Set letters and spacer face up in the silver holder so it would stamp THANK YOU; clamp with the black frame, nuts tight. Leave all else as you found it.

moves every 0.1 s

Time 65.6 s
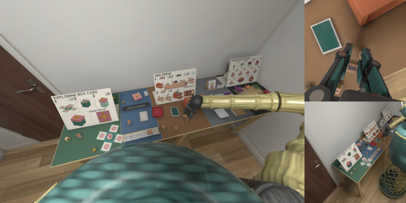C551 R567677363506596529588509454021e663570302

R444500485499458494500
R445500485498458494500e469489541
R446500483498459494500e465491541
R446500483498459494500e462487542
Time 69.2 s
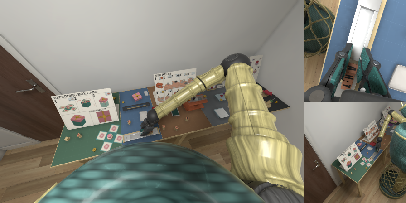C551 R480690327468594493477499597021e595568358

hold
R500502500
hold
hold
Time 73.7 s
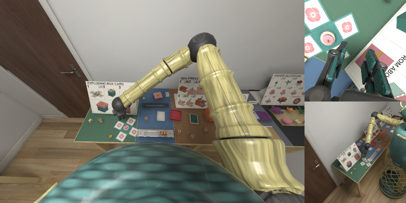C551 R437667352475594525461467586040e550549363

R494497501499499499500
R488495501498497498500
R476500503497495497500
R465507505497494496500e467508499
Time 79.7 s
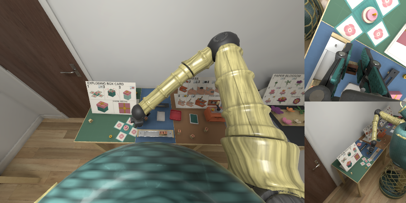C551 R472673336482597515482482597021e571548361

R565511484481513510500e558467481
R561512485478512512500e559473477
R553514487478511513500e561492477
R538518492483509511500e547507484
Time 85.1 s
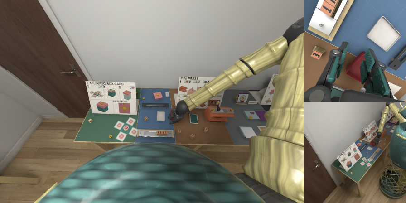C551 R537678348488598518475480595037e618527337

R566500501498515490500e521484478
R566500493498521493500
R565501487497525495503
R564501483497527498500
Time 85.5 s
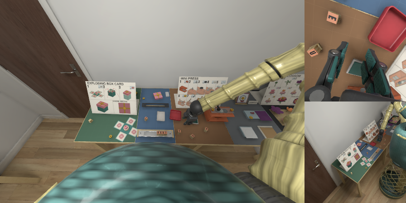C551 R568678345503599515506485599040e632523324

R562501482497527502500
R560502483497525508500e548497442
R558503485498523513500e544496437
R549503489499518516500e534495443
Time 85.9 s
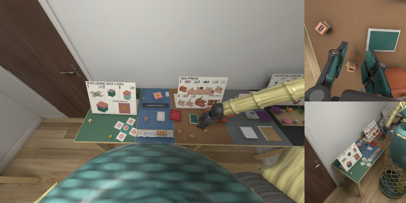C551 R594679338492599512543493590040e653522299

R538505493501512518500e515489465
R525507499502507515500e498488492
R514508502501504510500e490491510
R506506501500502504500e491496512
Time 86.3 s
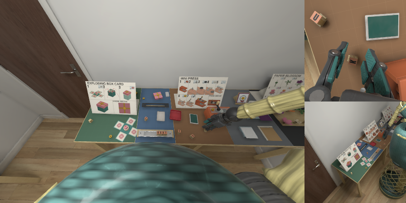C551 R604683337474595516552500586040e655518292

Re496499505
hold
R500499500
R499500502
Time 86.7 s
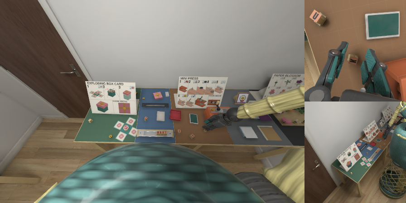C551 R604683337474595516552500585040e654518293

R498505502500499500500
R498511501500498500497
R499515501
R500515501501499500500
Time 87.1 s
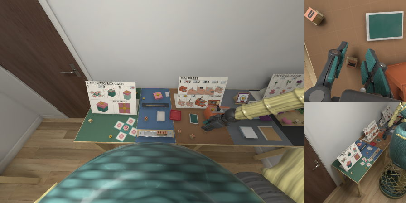C551 R604688338474595515550500586040e656523294

R500514500
R500513499500500500500
R499511500
R499508500
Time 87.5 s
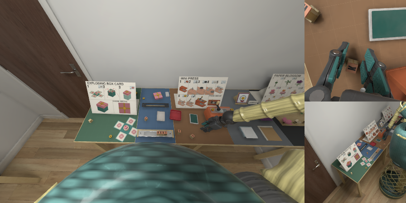C551 R604693337474595515550500587037e661531292

R500504499
R500501499
hold
hold
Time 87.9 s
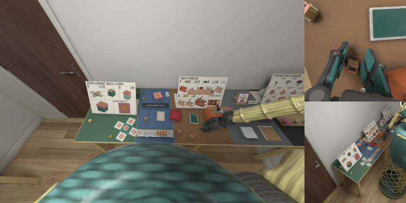C551 R604694337474595515550500587037e662533291

R499499500500500500480
hold
hold
hold
hold
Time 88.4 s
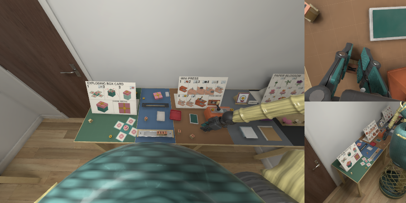C551 R604694337474595515550500587021e662533291

R500500500500500500495
hold
hold
R499492500
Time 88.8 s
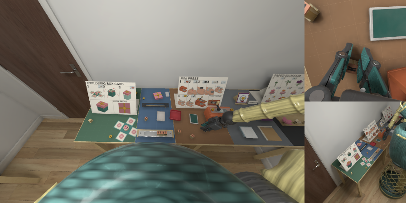C551 R604694337473595515550500587021e661532292

R497485501501499499500
R489479505502496497500
R480476510504494495500
R467474516506491492500
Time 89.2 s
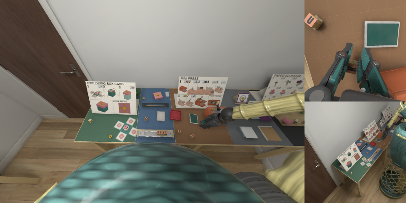C551 R598684341478596518544494590021e662529288

R456474520508490489500
R447477522508491489500
R442481521506492491500
R437488517504494494500
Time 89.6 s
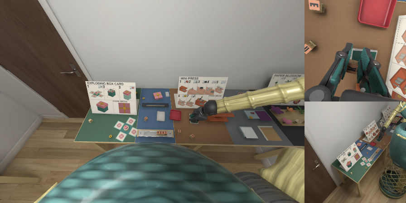C551 R574675350490596525529479593021e658532298

R434494513502497497500
R434499509500499499500
R433502505497500501500
R431504500495501503500
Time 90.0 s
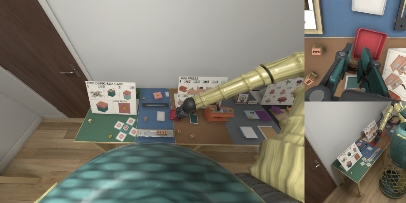C551 R545675354492597523528481594021e638534324

R432505495494501505500
R434505487492499506500
R437504480490497507500e456508532
R440501472488493508500e462507525
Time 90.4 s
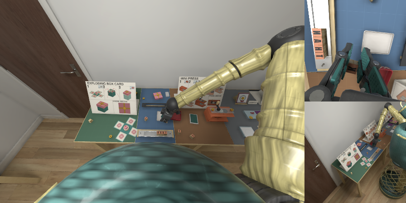C551 R517677347484598510526495596021e616538342

R445500464486489509500e466505520
R454501460486487510500e471506516
R464505461488486510500e479511513
R478514472492489508500e487519510
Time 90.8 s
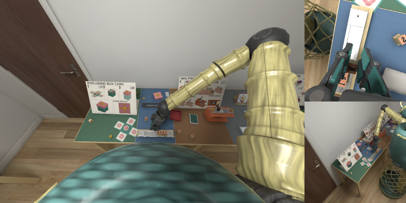C551 R498678331471595488507514599021e603541350

R491522485495494505500e493522508
R498521495e496518506
R500516499499499501500e498514504
R500508500e499507502
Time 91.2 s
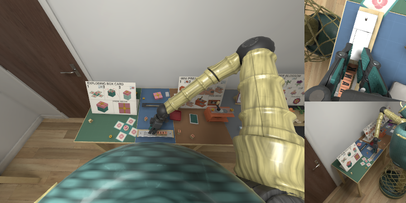C551 R497686329469594484502518598021e601549353

Re501503500
hold
R501500500
hold
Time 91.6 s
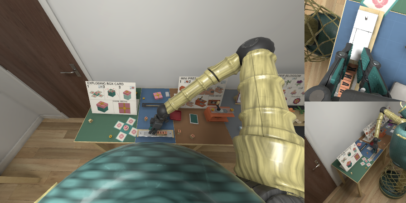C551 R497686329469594484502517598021e601550353

hold
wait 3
R501501500
R502502500500500499500
R503503500
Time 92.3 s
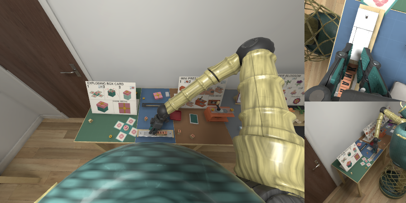C551 R497687329469594484502517598021e601550353

R503503500
R502504500
R501504500
R500504500501500500500
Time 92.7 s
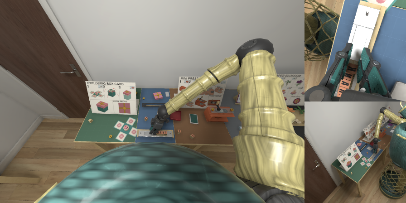C551 R498689329469594484503517598021e601551353

R499502501502500500500
R500501500504500500500
R500501498507500499500
R500502497510500500500
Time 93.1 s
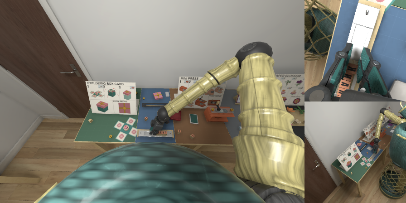C551 R498690329470595492502509600021e603554353

R499502496510500500500
R500502497508500500500
R501502498
R501503499
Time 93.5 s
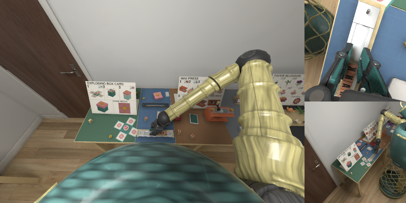C551 R498690328470595501503500600021e607561352

hold
R501502500
hold
hold
hold
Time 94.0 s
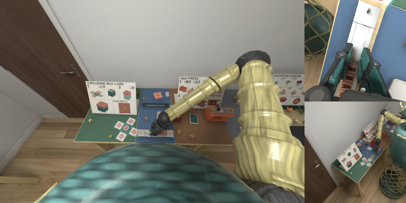C551 R499691328470595501502500600021e607562352

R500500500500500500510
R500500500500500500509
hold
hold
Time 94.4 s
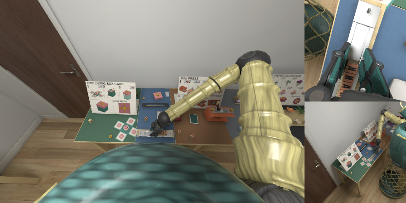C551 R499691328470595501503500600030e607562352

R499499499
R500493499
R499486501501501500500
R493482506501502499500
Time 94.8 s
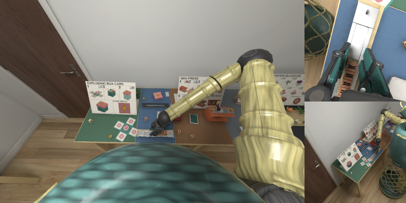C551 R498688328470595502503499600030e608559352

R486481513501504498503
R475482525502507498500
R464484534503509497507
R457484540506511495500
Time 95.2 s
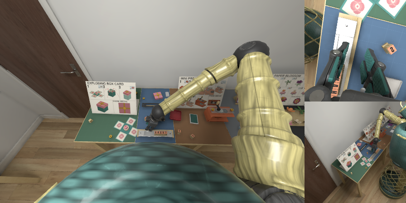C551 R488680338473596507513496599037e597552355

R452482542509511494500e446489515
R451480542510510495500e446490512
R454478541510509497500e452490508
R461480537508508501500e468493505
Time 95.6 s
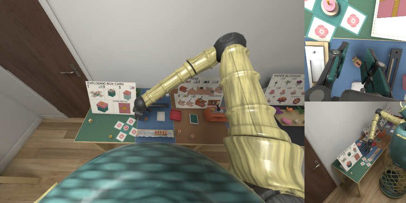C551 R468672356483596523527482595037e575547361

R469485532505506504503e484499503
R480493523503504504500e493505502
R488501515502503503500
R494503507
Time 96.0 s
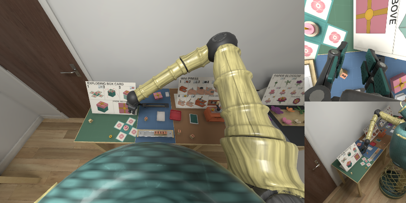C551 R459668366481594528534479592040e569548362

hold
R501500500500500501500
hold
hold
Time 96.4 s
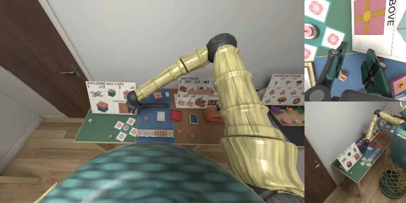C551 R458669368480594529535480591040e570549362

B500500502
B500500511
R500500500 B500500527
R499500500 B500500543
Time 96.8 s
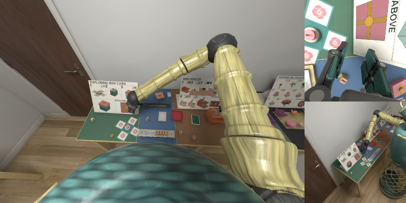C551 R458669368479594529535480591040e570549362

R497501500 B500500555
B500500559
B500500554
B500500542
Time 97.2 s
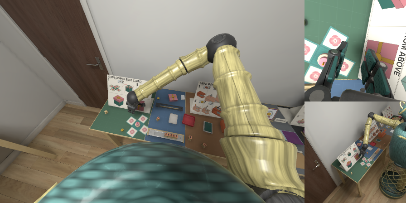C551 R458669367480594529535480591040e570549362

B500500526
R502499500
hold
hold
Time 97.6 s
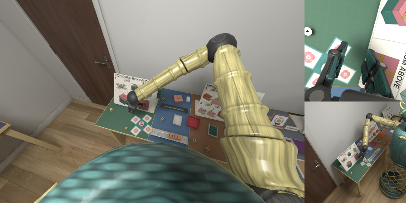C551 R458669368480594529535479591040e570549362

hold
hold
R493499503499502501500
R485498506499504502500
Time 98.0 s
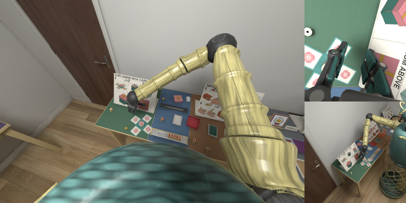C551 R457669368479594529536480591040e569549362

R474504510498506502500
R463511513497507502500e472520506
R453516518497508503500e463527506
R446518521498509503500e456530505
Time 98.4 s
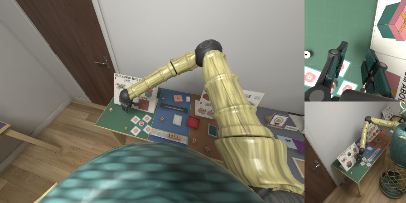C551 R442673374479594527546485587040e557557364

R441517521499507504500e451529502
R438514521499506505500e451527499
R439511519499505506500e457528497
R441507517498504507500e460527496
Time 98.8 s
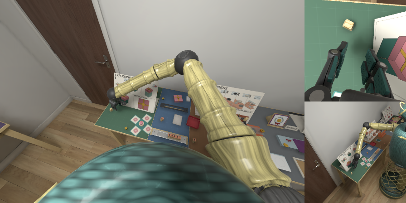C551 R416678384476593526555491583040e537568364

R448506514498503507500
R458506511499502507500e474523495
R471509506499502506500
R484508504499502504500
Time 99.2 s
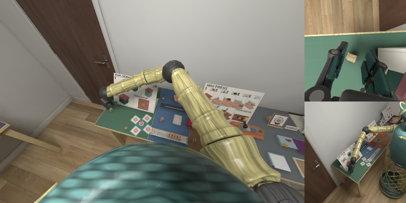C551 R398682388469592524559499581040e524579362

R494505503
R498502500
hold
hold
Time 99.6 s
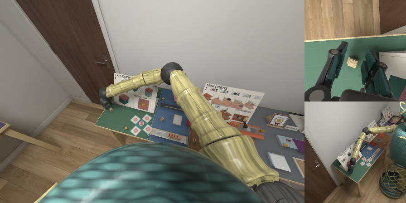C551 R396683389468592524560500580040e523580362

R502507501501505501497
R503514503501509501500
R502517502500508500500e494513498
R501517501500505500500
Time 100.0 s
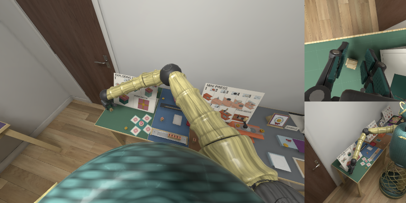C551 R396689390469591527567500574037e522583361

R501516500
R500512500
R500506500
hold
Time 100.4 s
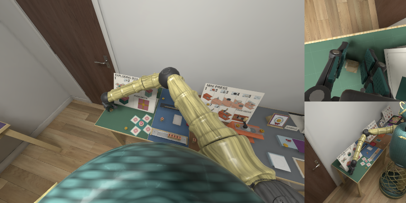C551 R397694390470591528568500573037e521587361

hold
hold
R500500500500500500479
hold
hold
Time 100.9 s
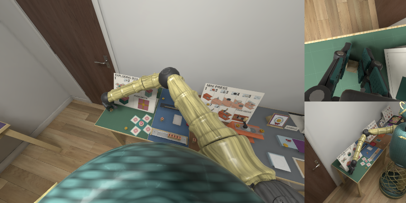C551 R397694390470591528568500573021e521587361

hold
hold
hold
R500492500
R501484499e504490502
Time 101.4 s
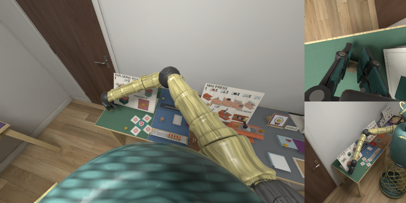C551 R397692390470591528568500573021e521586361

R510477495500499499500e512483504
R521475489500499498500e521478507
R535476482501499498500e531473508
R547479476501498497500e540471508
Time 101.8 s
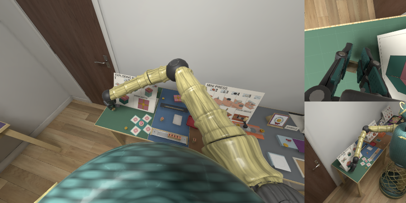C551 R408682384471591529567497574021e530577363

R555479473501498496500e544469506
R559486470500498495500e546475504
R561489471501498495500e546476502
R562491471501498495500e543475499
